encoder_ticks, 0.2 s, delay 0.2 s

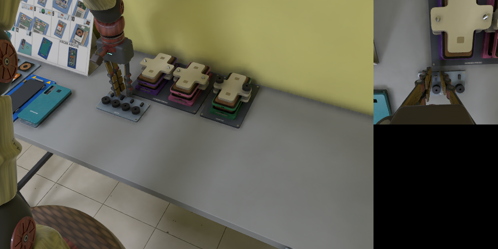R joints -28 33 20 88 0 38 19, 581 291 34, 0 0 -100, 14 -99 0, 23. Torso joints 195. Base. Camera 23 -338 744, 56 39 -73, 56 -83 -2
1732,2428,2276,3048,2049,2486,2268,23,195,0,0,2048

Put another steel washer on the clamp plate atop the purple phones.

1733,2433,2280,3048,2049,2477,2267,23,195,0,0,2048
